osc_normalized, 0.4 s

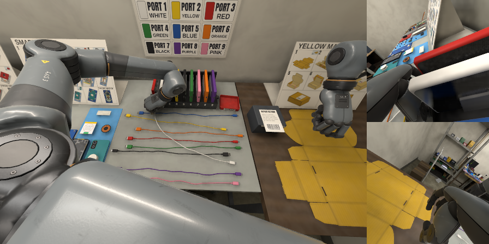R 484 -346 166, 3 -8 -100, -98 -21 -1, 13, tips 17 26 108, 26 67 109, 6 44 75, -13 40 67. L 479 293 15, 15 9 -98, 54 -84 0, 3, tips 14 -32 108, 25 -57 110, 6 -45 63, -14 -43 56. Base. Head 18 58. Camera 114 21 571, 51 17 -84, 31 -95 0

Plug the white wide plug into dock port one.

[0.000, 0.000, 0.000, 0.000, 0.000, 0.000, 0.73, 0.000, 0.000, 0.000, 0.000, 0.000, 0.000, 0.000, 0.000, 0.000, 0.000, 0.000, 0.000, 0.041, 0.013, 0.002, 0.000, 0.000, 0.000, 1.00, 0.000, 0.000, 0.000, 0.000, 0.000, 0.000, 0.000, 0.000, 0.000, 0.000, 0.000, 0.000, 0.000, 0.000, 0.000, 0.000, 0.000]
